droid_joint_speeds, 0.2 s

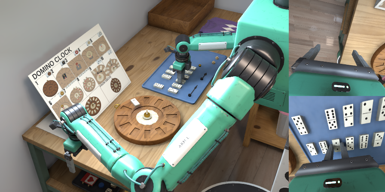R joints 16 37 -34 93 40 -87 28, 510 -320 26, 0 0 -100, 0 -100 0, 23. L joints 26 42 -28 89 48 -95 20, 574 401 122, 0 0 -100, 0 -100 0, 110. Torso joints 776. Base. Camera -80 1058 1155, 39 -66 -64, -87 -49 -2

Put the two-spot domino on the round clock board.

[0.01, 0.04, 0.03, 0.11, 0.04, -0.10, 0.04, 0.86, 0.00, 0.00, 0.00, 0.00, 0.00, 0.00, 0.00, 0.00, 0.000, 0.000, 0.000, 0.00]
